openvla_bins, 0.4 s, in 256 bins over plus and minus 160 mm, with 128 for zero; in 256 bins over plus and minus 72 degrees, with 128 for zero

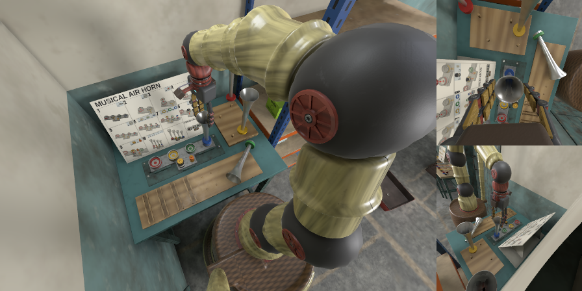R -54 -112 712, -1 51 86, 61 68 -40, 65. Camera 775, 0 -51 -86

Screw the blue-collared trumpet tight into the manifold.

128 128 128 128 160 182 117
